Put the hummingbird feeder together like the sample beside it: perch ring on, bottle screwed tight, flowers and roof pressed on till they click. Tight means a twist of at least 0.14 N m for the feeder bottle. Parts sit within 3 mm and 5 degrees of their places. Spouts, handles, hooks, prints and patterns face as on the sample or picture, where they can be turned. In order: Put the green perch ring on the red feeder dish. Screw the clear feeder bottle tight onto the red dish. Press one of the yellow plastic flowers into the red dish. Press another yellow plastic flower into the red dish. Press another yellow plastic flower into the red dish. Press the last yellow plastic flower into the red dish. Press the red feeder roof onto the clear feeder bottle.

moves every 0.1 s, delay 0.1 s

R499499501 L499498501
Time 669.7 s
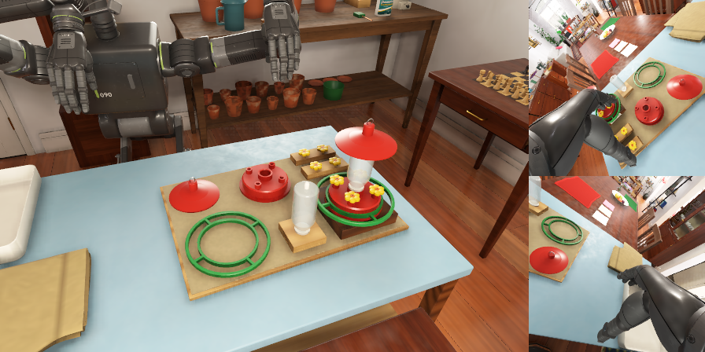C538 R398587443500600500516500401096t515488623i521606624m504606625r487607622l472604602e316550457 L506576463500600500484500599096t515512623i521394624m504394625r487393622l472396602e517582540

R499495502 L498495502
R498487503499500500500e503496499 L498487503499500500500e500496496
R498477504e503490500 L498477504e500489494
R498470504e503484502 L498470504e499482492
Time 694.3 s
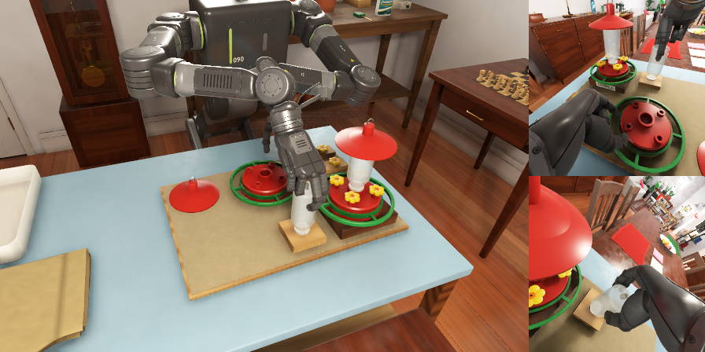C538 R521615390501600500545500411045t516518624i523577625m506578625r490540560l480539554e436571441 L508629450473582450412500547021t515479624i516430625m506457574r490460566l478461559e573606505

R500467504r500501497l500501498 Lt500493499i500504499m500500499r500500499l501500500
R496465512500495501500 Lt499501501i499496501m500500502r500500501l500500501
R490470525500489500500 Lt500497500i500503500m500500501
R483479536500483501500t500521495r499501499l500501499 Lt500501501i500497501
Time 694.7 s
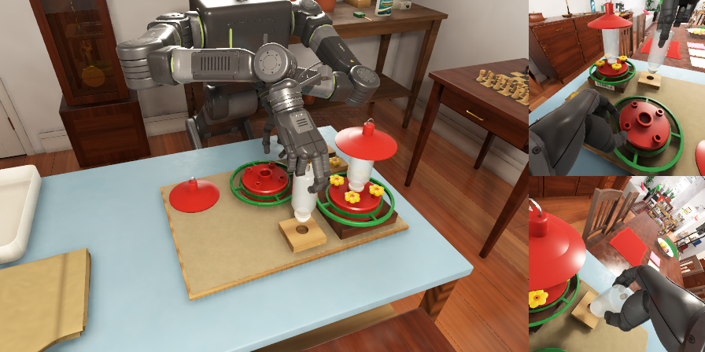C538 R521604392500600500548500413045t516518624i523577625m506578625r491541557l479540552e435566441 L508629450473582450412500547016t515476624i515432625m506456574r490460566l479461559e572607505

R480485541500481500500 Lt500501500i500498500
R480489542500480500500
R481494543501480500500r500502499l500501499
R482497543501479501500
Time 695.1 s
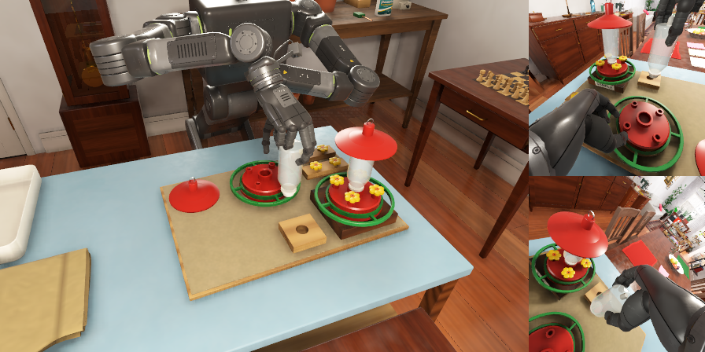C538 R514599405500600499566499424045t515518624i523577625m506578625r490541557l479541551e422565442 L508629450473582450412500548018t515476624i516431625m506456574r490460566l479461559e572607505

R482502543501479501500
R481505543501480500500
R481509543501480500500e472506508
R482509540500481500500
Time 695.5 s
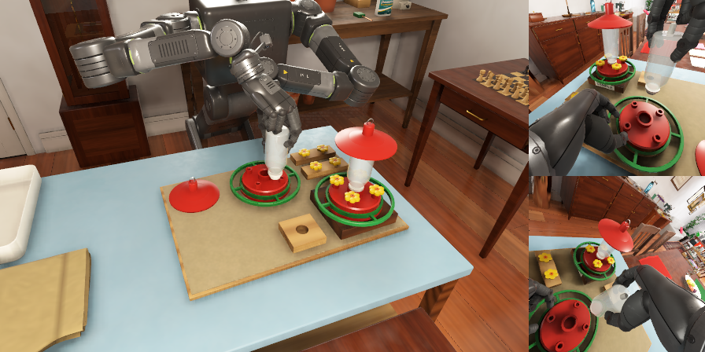C538 R506600423500600500585500447045t515518624i523577625m506578625r490543556l478542551e410567445 L508629450473582450412500548019t515477624i516431625m506456574r490460566l479461559e572607505

R486508534500484500500
R491505523501489500500
R496502512
R499500504
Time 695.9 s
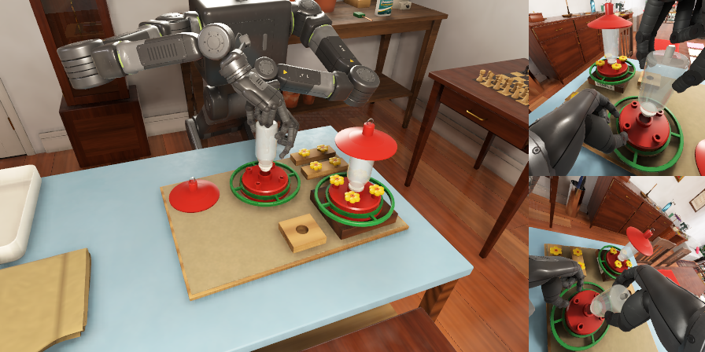C538 R501603434500600500593500464045t515518624i523577625m506578625r490543556l478542551e402569448 L508629450473582450412500548019t515477624i516431625m506456574r490460566l479461559e572607505

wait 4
R501498502
hold
hold
R502502502499500500500t500519497i499491499m501489498 L499503498
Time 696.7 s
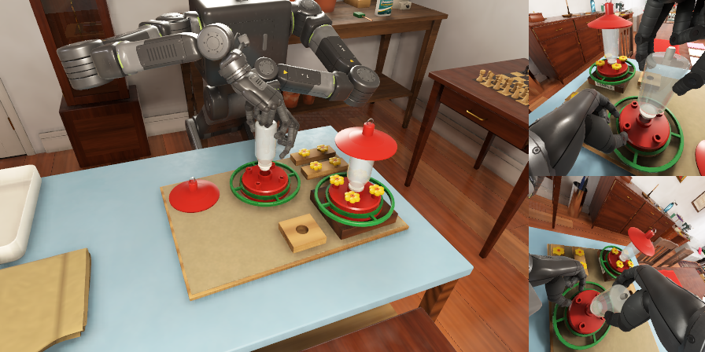C538 R501603435500600501594500465045t515518624i523577625m506578625r490543556l478542551e401569448 L508629450473582450412500547019t515477624i516431625m506456574r490460566l479461559e572607505

R502506503t500517497i499492499m501490498 L498508495499501500500
R502508503499499501500 L497511493
R501507502t501516497i499493499m500491498 L497511493
R500506502 L497511494
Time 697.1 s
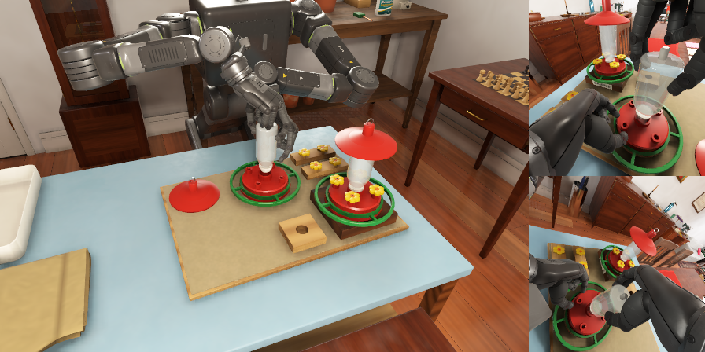C538 R502605435500600500594500465045t515518624i523577625m507578625r490543556l478542551e402570448 L507632448473582449412500548019t515477624i516431625m506456574r490460566l479461559e572608505

R500506501t501515497i499494499 L497509496
R499505500 L499505499
R500505499 L500502500
Rm500492498
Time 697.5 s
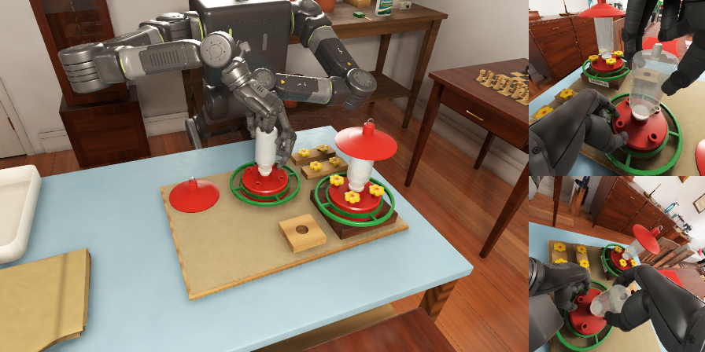C538 R501608435499600500594500466045t515517624i523577625m506578625r490543556l478542551e402571448 L506635446472582449412500548018t516476624i516431625m506456574r490460566l479461559e571609505

Rt501515498 L501501501
Lt498501501
R500502501
hold
Lt498496500i499504500
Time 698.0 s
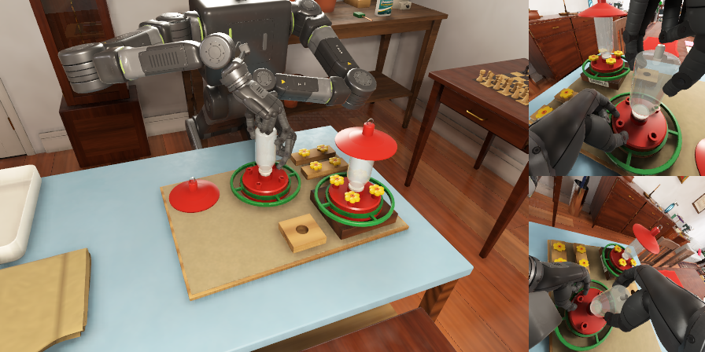C538 R501608435500600499594500466045t514517624i523577625m506577625r490543556l478542551e401572448 L506635446472581449412500548017t516476624i516431625m506456574r490460566l479461559e571609506

Lt499495500
Lt499494500i500504500
Lt498494499i500505500
Lt498494499
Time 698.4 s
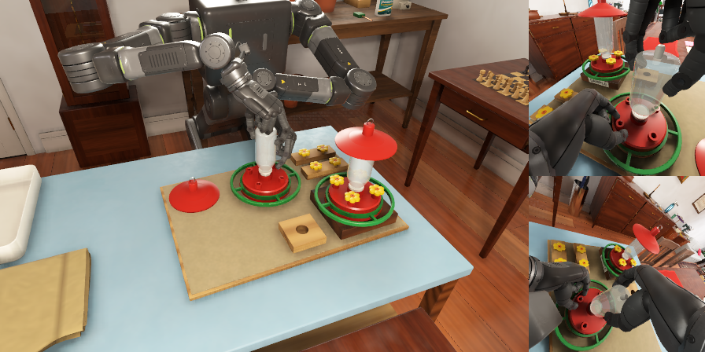C538 R501608435500600499594500466045t515517624i523577625m506578625r490543556l478542551e401572448 L506635446472581449412500548012t517471625i515434625m506456574r490460566l479461559e571609506

Lt498495500i500505500
Rt502515498i500495500 Li501505500
Lt499496500i501505500
Lt499499500i500502500
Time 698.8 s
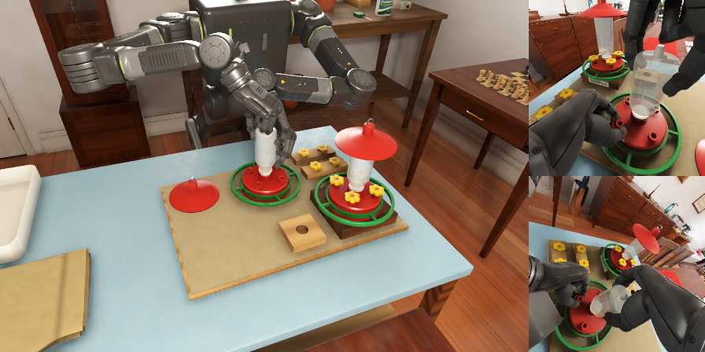C538 R501608435500600499594500466045t515517624i524577625m506578625r490543556l478542551e401572448 L506635446472581449412500548005t516467625i516438626m506456574r490460566l479461559e571609505

Lt499494498i500507498r500500499
Lt500488496i502512496m500500497r500500497l500500498
Lt500485495i502515495l501500497
R501502501500508500500 Lm500500497r500500497
R501503501500522500500 Lt500485495i502515495m500500497r500500497l501499497
R500503502500537500500 Lm500500497r500500497
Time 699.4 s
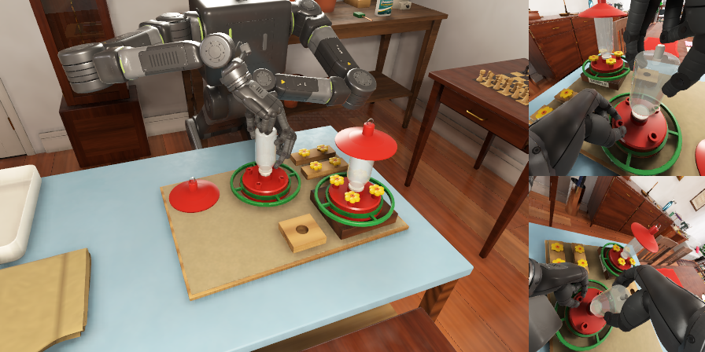C538 R501608434500600499592500460045t515517624i524577625m507577625r490543556l478542551e401571448 L506635445472581449412501548003t516465624i515440626m506456571r490460563l479461556e571609505

R500503502500549501500 Lm500500497r500500497l500500498
R500503501500556500500e534489489 Lm500500497r500500497l500500498
R501503501500560500500
R501503501500561500500e554485489 Lm500500497r500499498l500499498
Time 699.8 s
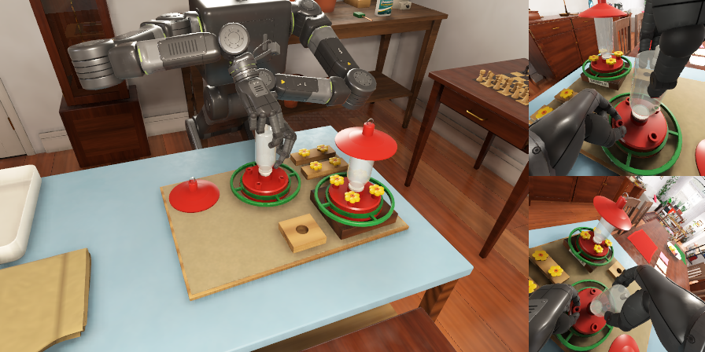C538 R501608434500600500559500419045t515518624i524577625m507578625r490543556l478542551e409568445 L506635445472581449412501548003t516465624i516440626m506456567r490460559l479460554e571609505

R501503502500562501500e559472494 L500502501
R500503502500562501500e557455502 L500503501m500500497r500499498
R500503502500562501500e557447510 Le500500501
R499503502500562501500e553449516 L501504501m500499498r499499499l500499499
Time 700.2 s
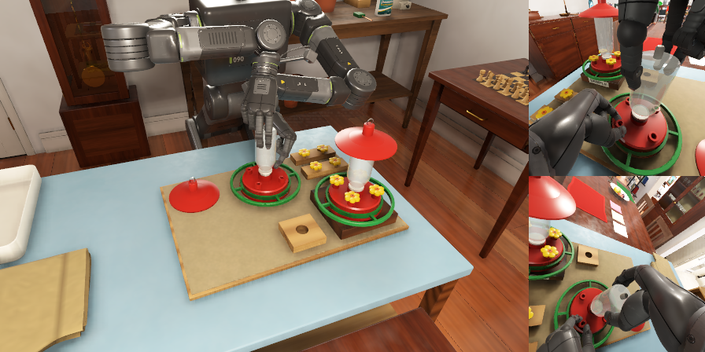C538 R502608434501600500483500401045t515518624i524578626m507578625r490543556l478542551e429558443 L506635445473581449412501548003t516465624i515440626m507456564r490459557l478459552e570609505

R499503502500562501500e552454521
R499503502501563501500e548462523
R499503501501563500500e540482516 Lr500499499
R499503502500562500500 L500504501
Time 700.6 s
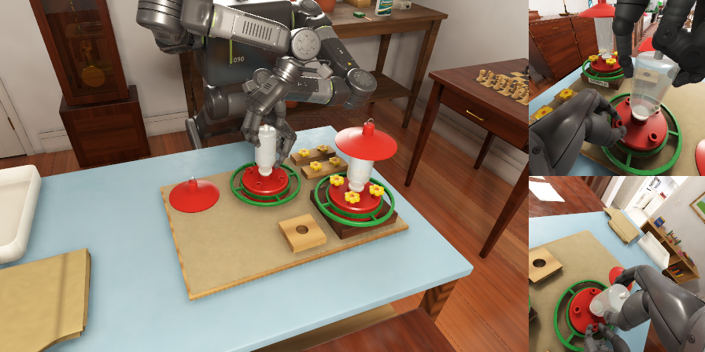C538 R502609434500600499412500452045t517518624i524578626m507578625r490543556l478542551e448540450 L506635445472581449412501548004t516466624i516440626m507455562r490458556l478458551e571609505

R499503502500562500500
R499503502500562500500
R499503502501562499500e504515494
R499503503501561499500
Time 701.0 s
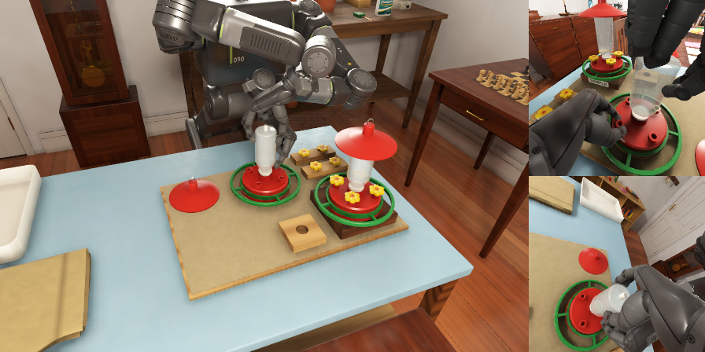C538 R501609434500600499405500530045t517518624i524578626m507578625r490543556l478542551e456543450 L506635445472581449412501548004t516466624i516440626m507455562r490457556l478458551e571609505

R500503503501561499500
R500503502500562499500
R500503502500562500500
R500503502501562499500
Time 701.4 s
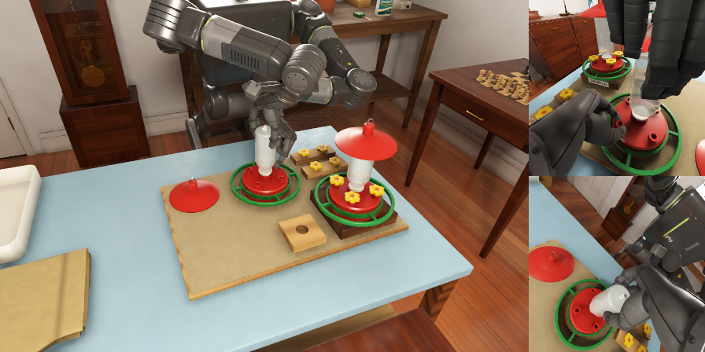C538 R501609434500600499455501589045t518517625i524577625m507577624r490543556l478542551e451546448 L506635446472581449412501548003t516466624i516440626m507455562r490457556l478458551e571609505

R500502502501562499500
R500502502501562499500t498515497m500494499
R501503502500562499500
R501503502500558499500e446492507
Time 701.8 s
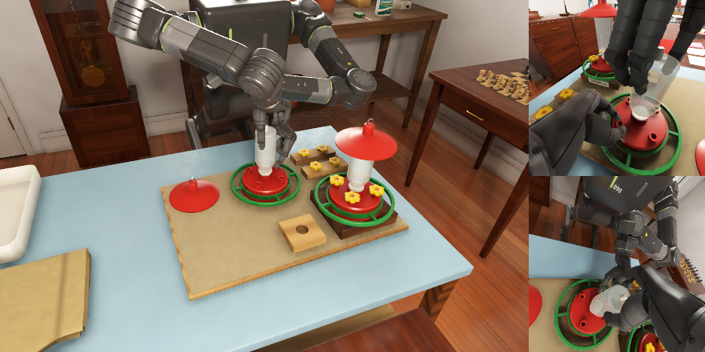C538 R501609434499600499533501594045t516516624i524576625m507577624r490543556l478542551e435546446 L506635446472581449412501548003t516466624i516440626m507455562r490457556l478458551e571609505

R501502502500551499500
R501502502501538499500
R501502502501521499500
R501502501500508500500
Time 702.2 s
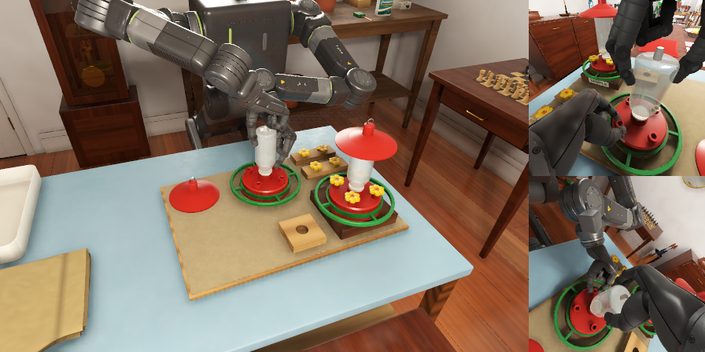C538 R501609435500600500580500560045t515516624i524576625m507577624r490543556l478542551e418542449 L506635446473581449412501548003t516465624i516440626m507455562r490457556l478458551e571609506

hold
R502502501
Rt502513499i499497500m499495500
R501501501t501505500i500499500m500498500
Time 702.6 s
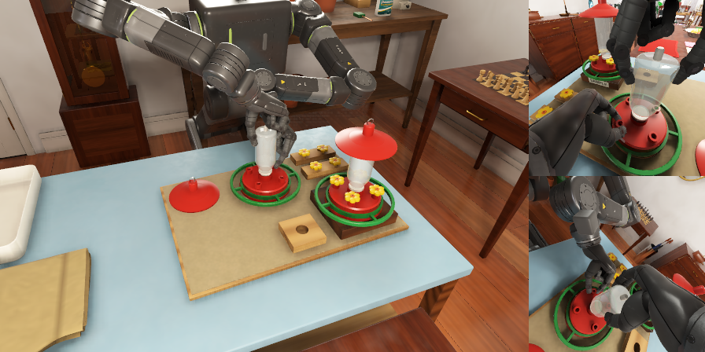C538 R501609434500600499582501557045t515516624i524576625m507577624r490543556l478542551e416541450 L506635446472581449412501548003t516465624i516440626m507455562r490457556l478458551e571609505

Rt499500500i500501500m500501500
R501500501t499499500i500501500
R501499501500498500500t499499500i500502500m500502500
R501498501500487500500t500498500i500503500m500503500
R501499501500472500500t500495500i500506500m500505500r500500501l500500501
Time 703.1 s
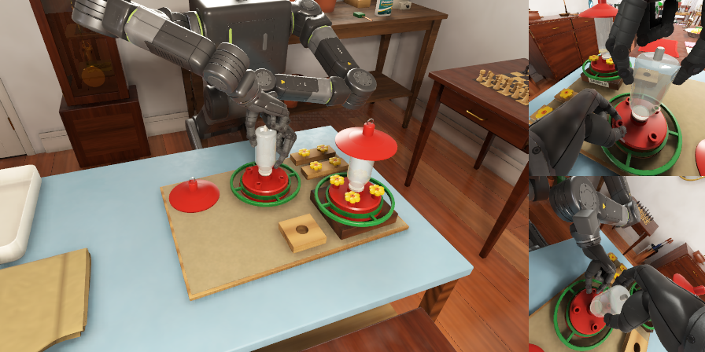C538 R501609434500600500582501557049t515514624i524578626m507578625r490543556l478542551e417541450 L506635445472581449412501548003t516466624i516440626m507455562r490457556l478458551e571609505

R501499501500456501500t500495500i500506500r500498504l500499503
R501500501500446501500t500497500m500503501r500499503l501497504
R501499501500441501500r500498506l500499504
R501499501500439501500l500499502
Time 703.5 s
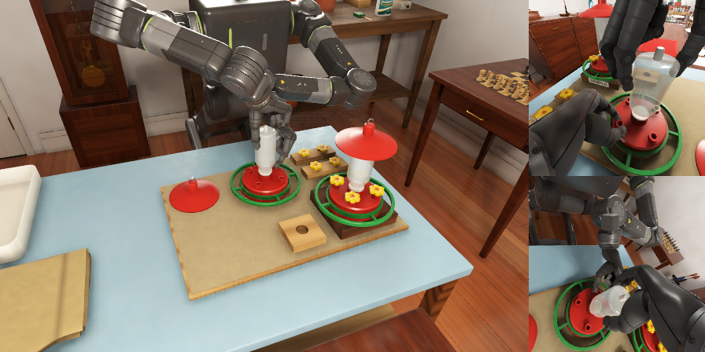C538 R501609434500600499545501589060t515509624i524584626m507583625r490541559l478540553e428546446 L506635445472581449412501548003t516466624i516440626m507455562r490457556l478458551e571609505

R500499501500439501500r500500504l500500502
R500499501500439501500r500500502
R500499501500438501500r500500502l501500502e538498508
R501499501500439501500r500500502e535487512
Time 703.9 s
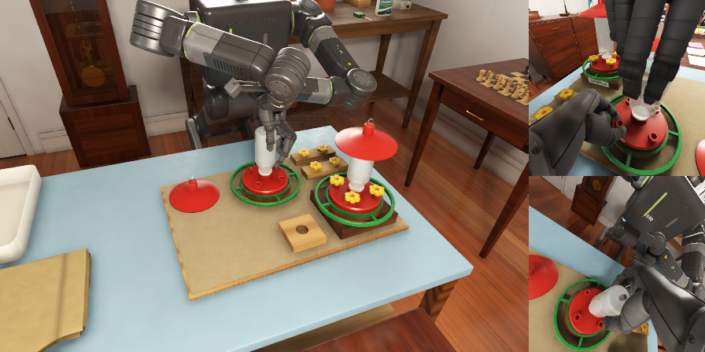C538 R501609434500600499468501595060t515509624i524584626m507584626r490541564l478539556e446550445 L506635445472581449412501548003t516466624i516440626m507455562r490457556l478458551e571609505

R500499501500438501500l500500502
R500498501499438501500r500500501l500500502e515480512
R499499501499439501500
R500498500500440501500
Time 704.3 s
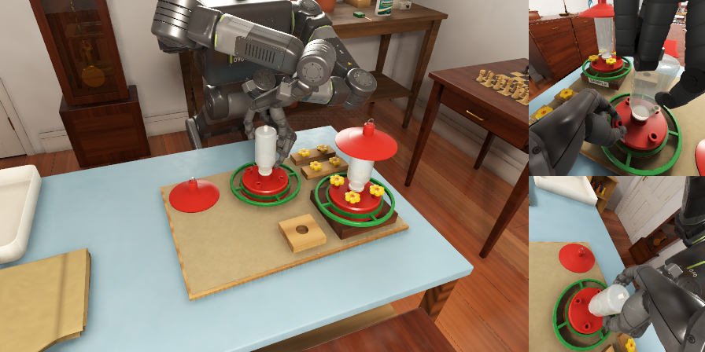C538 R501609435500600500409500542060t515509624i524584626m507584626r490541566l478539559e455545449 L506635445472581449412501548003t516466624i516440626m507455562r490457556l478458551e570609505

R500499500500440501500e489480506
R500499501500439500500e484474508
R499499501500439500500
R500499501501439501500
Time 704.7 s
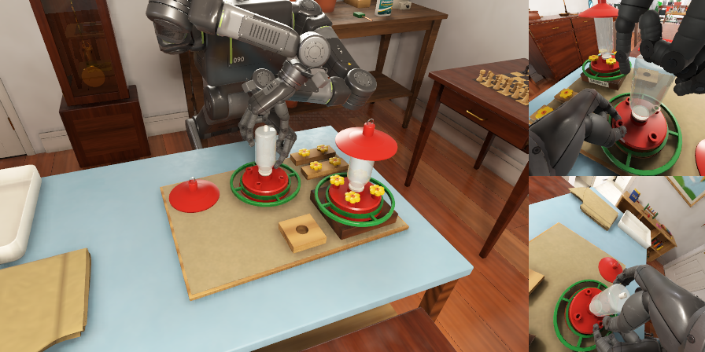C538 R501609434500600499407500464060t515509624i524584626m507584626r490540566l479539559e452537452 L506635445472581449412501548003t516466624i516440626m507455562r490457556l478458551e570609505

R500500501500439501500
R500499501500440500500
R499499501500439500500
R499498501500439500500
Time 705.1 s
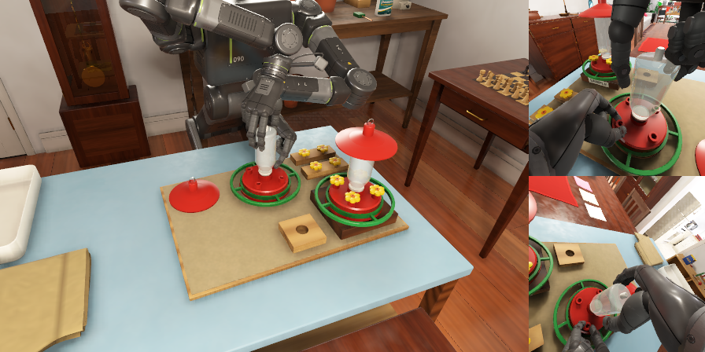C538 R502609435500600500460500408060t515509624i524585626m507584626r490540566l479539559e438534452 L506635445472581449412501548003t516466624i516440626m507455562r490457556l478458551e571609506

R499499501500439500500
R500499501500440500500
R500499500500444500500e449522503
R500499500500447500500
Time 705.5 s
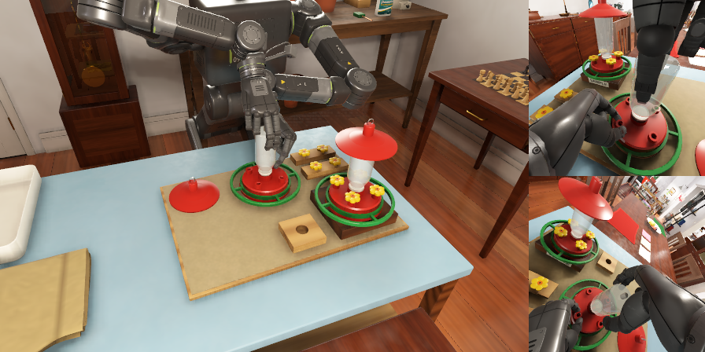C538 R501609435499600500538500407060t515509624i524585626m507584626r490540566l479539559e416539451 L506635445472581449412501548003t516465624i516440626m507455562r490457556l478458551e571609506

R500499499500452500500
R500499499500456500500
R501499499500466500500e488512500
R501499499500480499500
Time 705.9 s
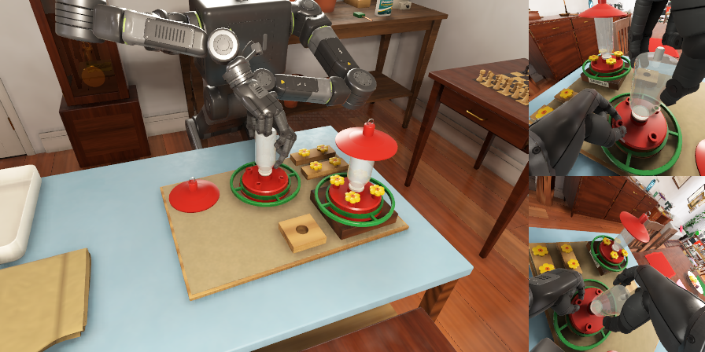C538 R501609435499600499586500449060t515509624i524585626m507584626r490540566l479539559e403547452 L506635445472581449412501548003t516465624i516440626m507455562r490457556l478458551e571609505

hold
R500500501
hold
Rt500502500i500498500m500497500
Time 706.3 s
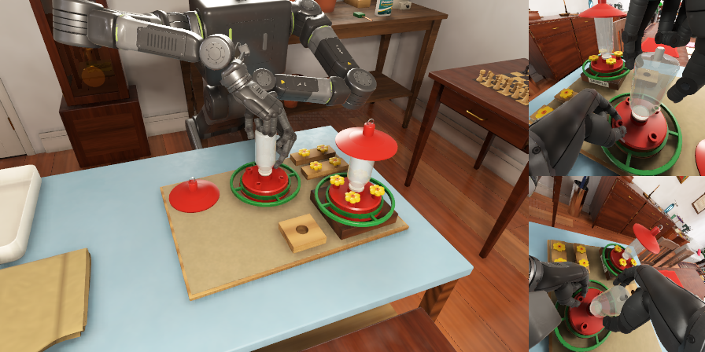C538 R501609435500600499594499465060t515509624i524585626m507584626r490540566l479539559e402549452 L506635445472581449412501548003t516465624i516440626m507455562r490457556l478458551e571609505

Rt500508500i500493500m500492500
Rt500512500i500488500m500488500
Rt500511500i500488500m500489500
Rt500498500i500494500m500500499
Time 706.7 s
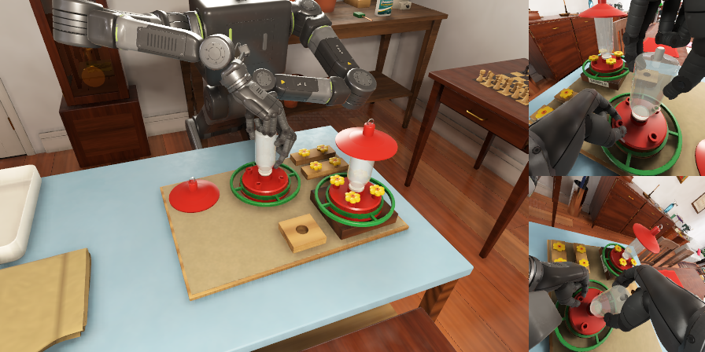C538 R501609435500600499594499465047t515515625i524576626m507577626r490540566l479539559e401549452 L506635445472581449412501548003t516466624i516440626m507455562r490457556l478458551e571609505

Rt501507499i499498499m499496498r500500499
Rt501516497i499494498m499492497r500500497l500500498
Rt502524495i499490498m499488497l501500497
Rt502522496i499490498m500488497r500500497
Rt502522496i498488498m500487497r500500497l501501498
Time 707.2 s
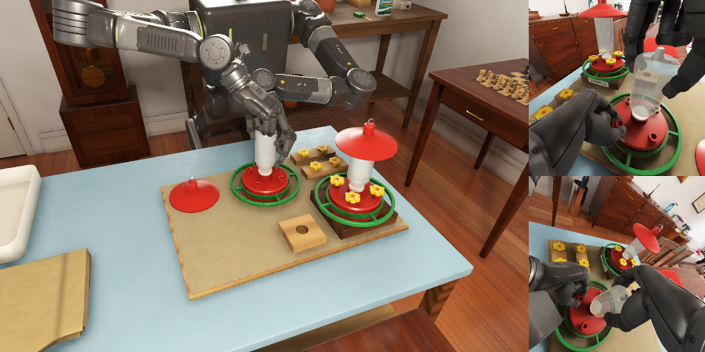C538 R501609435500600499594500465045t515517624i524575625m506577625r490540563l479539557e402549452 L506635445472581449412501548003t516465624i516440626m507455562r490457556l478458551e571609505

Rr500500497l500500498
Rr500500497l500500498
R501499501500501500500
R500500501500507500500i499489498r500501497l500501498
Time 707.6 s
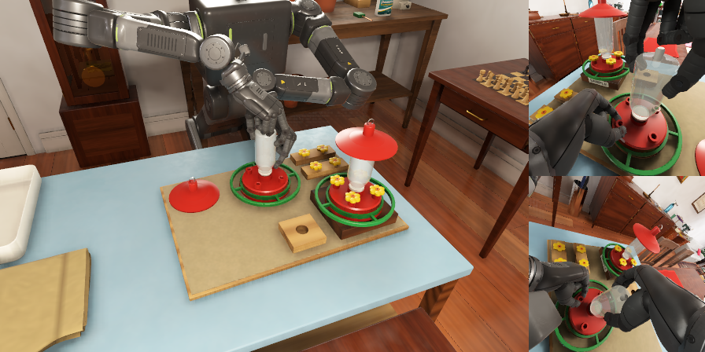C538 R501609435500600499594500465044t515516624i524575625m506576625r490540560l479540555e401549452 L506635445472581449412501548003t516466624i516440626m507455562r490457556l478458551e571609505

R500502501500515500500
R500502501500525501500
R500502501500534501500r499501498l500501498
R500503501500544501500e524492494
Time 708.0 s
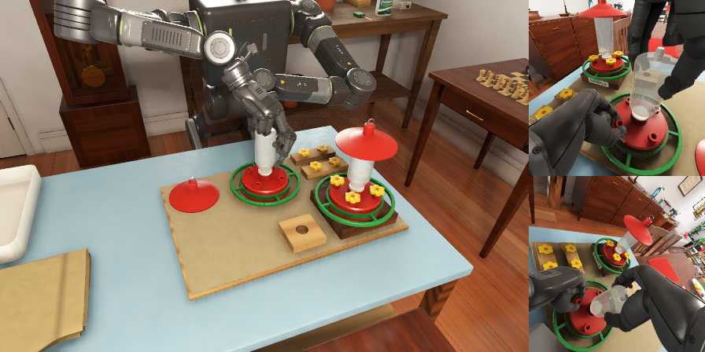C538 R501609434500600499584500445044t515516624i524575625m506576625r490541558l479541553e403547452 L506635445472581449412501548003t516465624i516440626m507455562r490457556l478458551e571609505

R500503501500553500500
R500503501500559500500
R500502502500560500500e557481496
R500502502500560500500
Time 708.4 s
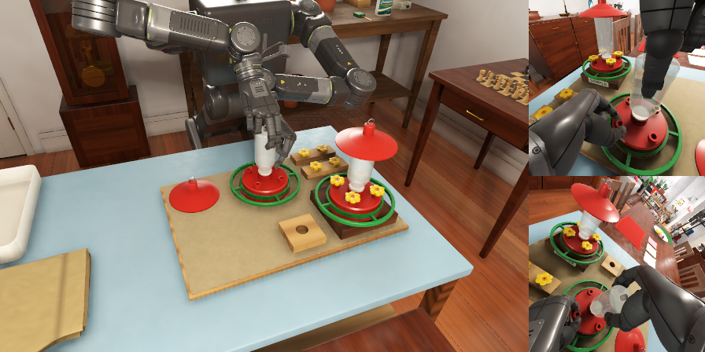C538 R501609434500600500530500405044t515516624i524575625m506576625r490542556l478542551e415542450 L506635445472581449412501548003t516466624i516440626m507455562r490457556l478458551e571609505

R500503502500560500500e560486502
R500503502500560501500
R500502503500559501500e552498504
R500503503501560501500e546503504
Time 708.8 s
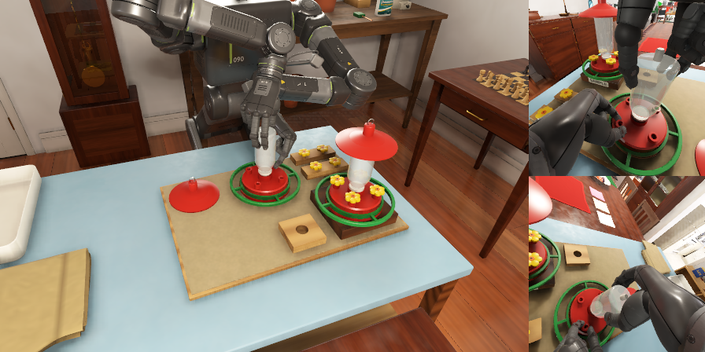C538 R501609434500600499454499411044t515516624i524575625m506576625r490542556l478542551e436537450 L506635445472581449412501548003t516466624i516440626m507455562r490457556l478458551e571609505

R500503503501560500500e540504505
R500503503501560500500
R500502503501560500500
R501503503501560500500t500522495r500501500e519516498
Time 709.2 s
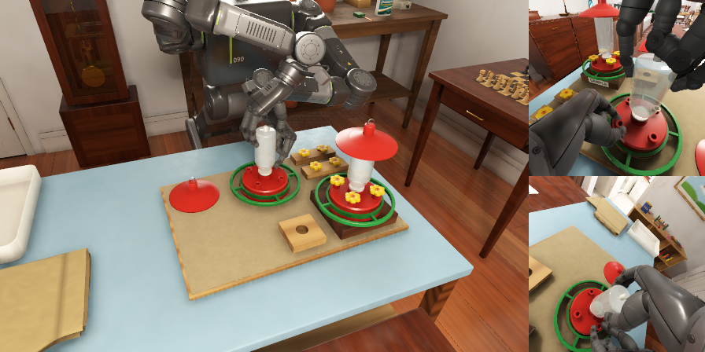C538 R501609434500600499405499469044t515516624i524575625m506576625r490542556l478542551e451538451 L506635446472581449412501548003t516466624i516440626m507455562r490457556l478458551e571609505

R501503503501560500500
R501502503500560499500
R501503503500559499500
R501502503500560499500
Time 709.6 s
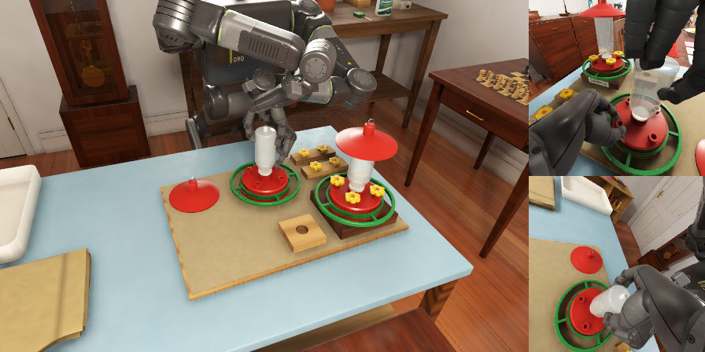C538 R501609434499600499411500545044t516516624i524575625m506576625r490543556l478542551e456544450 L506635446472581449412501548003t516466624i516440626m507455562r490457556l478458551e571609506

R502502502501559499500e482507493
R502502502501560498500
R502502502500561498500
R501502502500561498500
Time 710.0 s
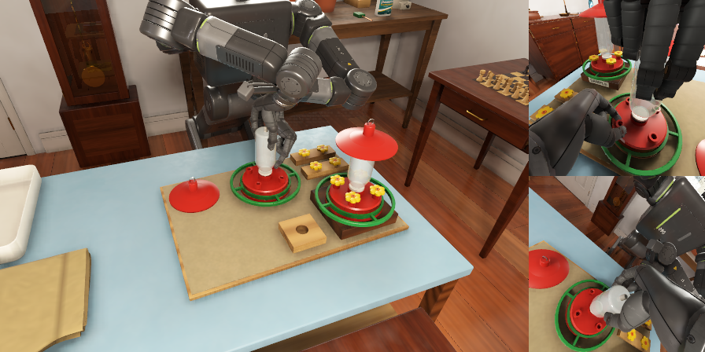C538 R501609434499600499458500591044t516516624i524575625m506576625r490543556l478542551e450546448 L506635446472581449412501548003t516466624i516440626m507455562r490457556l478458551e571609505

R501502502500560499500
R501502501500561499500
R502502501500560499500e445493505
R501502501500553498500e450496506
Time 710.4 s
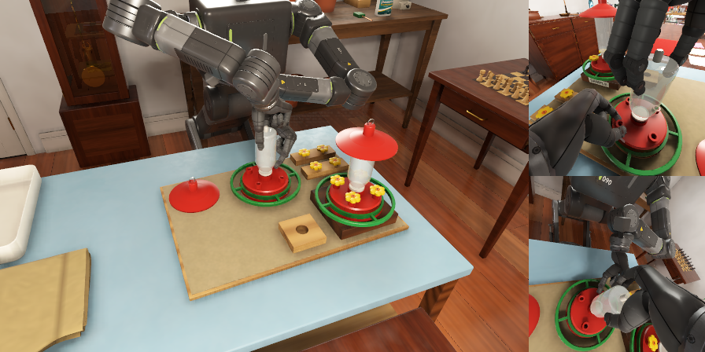C538 R501610435499600499543501590044t515516624i524574625m506576625r490543556l478542551e432544447 L506635446472581449412501548003t516465624i516440626m507455562r490457556l478458551e571609505

R501502501500544498500e458500506
R501502501500528499500
hold
hold
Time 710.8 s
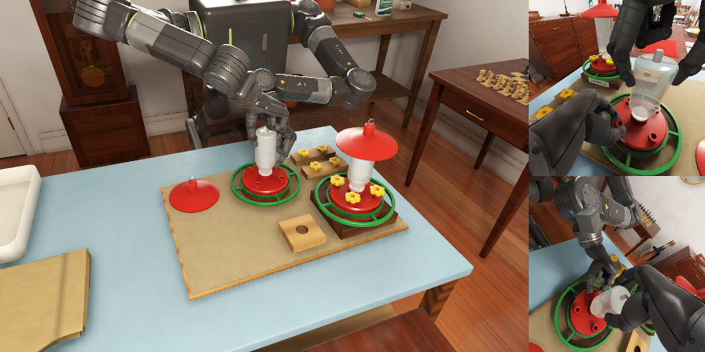C538 R501610435500600500582500558044t514516624i524574625m506576625r490543556l478542551e417543449 L506635446473581449412501548003t516465624i516440626m507455562r490457556l478458551e571609505

R501502500
hold
R501501500t500513498i499495499m500494499
Rt500501500i500499500m500499500
R501500500t500499500i500501500m500501500
R501499500t500499500i500502500m500502500
R501498500499494500500t500499500i500502500m500502500 Lt499486495i503515494r500499500
R501498500499480500500t500498500i500503500m500502500
R501499501500464500500t500494500i500507500m500506500r500498502l500499502
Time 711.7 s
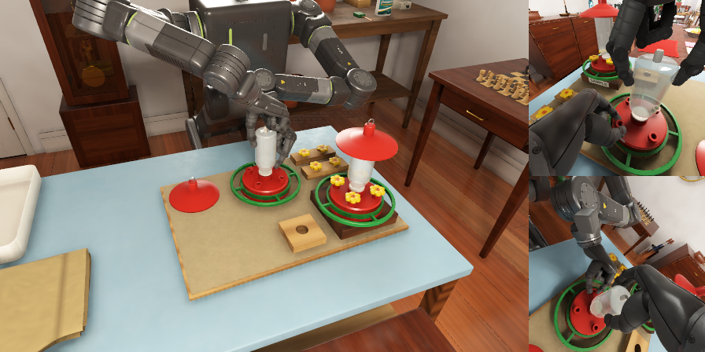C538 R501610435500600500582500557049t514513624i524576625m506578625r490543556l478542551e416543449 L506635445472581449412501548003t516465624i516440626m507455562r490457556l478458551e571609505

R501500501500451501500t501496500i500507500m500506500r500498506l500499503
R501500501500443501500r500500505l501497504
R501499501500440501500r500500503l501499505
R500499501501439501500i499501500r500500502e554507500
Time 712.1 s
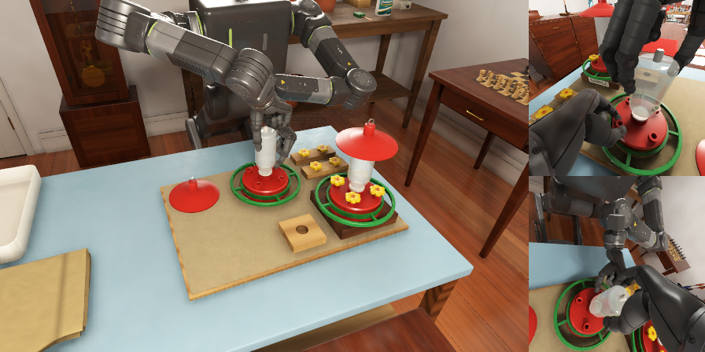C538 R501609434500600499545501589060t514509624i524583625m506584625r490541560l478540554e430548445 L506635445472581449412500548003t517465624i516440625m507455562r490457556l478458551e571609505

R500499501500438501500r500500502l500500503
R500499501500438501500r500500502
R501499502500438501500r500500502l500500502e538493510
R500499501500439501500r500500502e529485512
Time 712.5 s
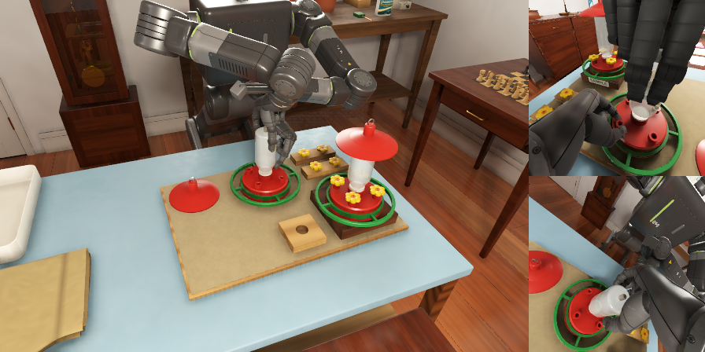C538 R501609434500600499458501591061t515509624i523585625m506584625r490541564l478539559e448550446 L506635446472581449412500548003t517465624i516440625m507455562r490457556l478458551e571609505

R500499501499439501500
R499499500500439501500r500499501
R500499501500439501500e500486506
R500499500500439500500
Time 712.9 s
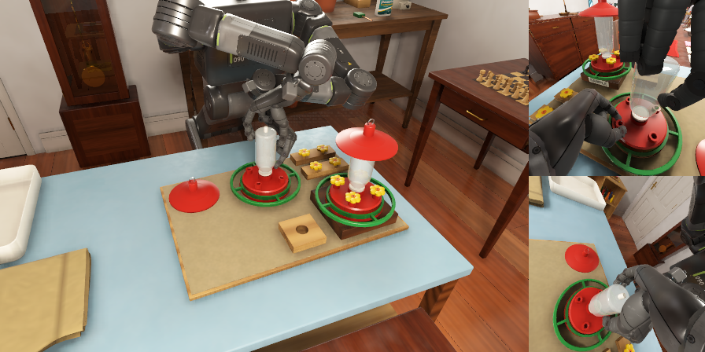C538 R501610435500600499406500534061t515508624i523585625m506584625r490541566l478539560e455545449 L506635446472581449412500548003t517465624i516440625m507455562r490457556l478458551e571609506

R500499501500440500500e487473509
R499499501500439500500
R499498501500439501500e474477506
R499500501500439501500
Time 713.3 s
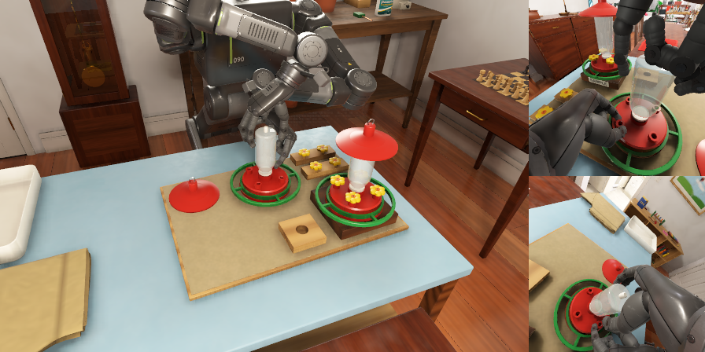C538 R502609434500600499410500456061t515509624i523585625m506584625r490540566l478539560e451537452 L506635446472581449412500548003t517465624i516440625m507455562r490457556l478458551e571609505

R500499500500439501500e456498495 L500503501501500500500
R500499501500439500500
R500499501500439500500
R499499501500439500500
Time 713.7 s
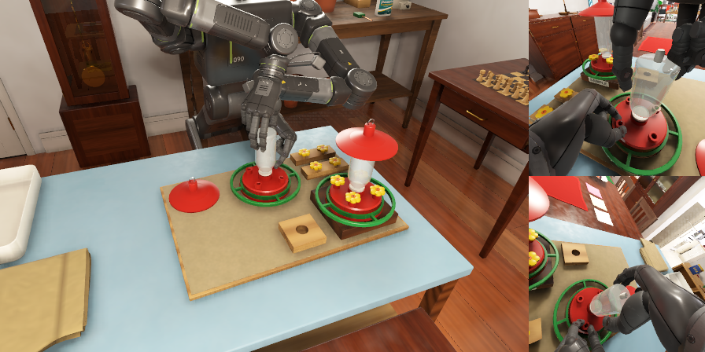C538 R502609434499600500460499408061t515509624i523585625m506584625r490540566l478539560e435535451 L506635446472581449412500548003t517465624i517440625m507455562r490457556l478458551e571609506

R499499501500439500500e438517501
R499499501500442500500
R500499500500446500500
R500499500500450500500
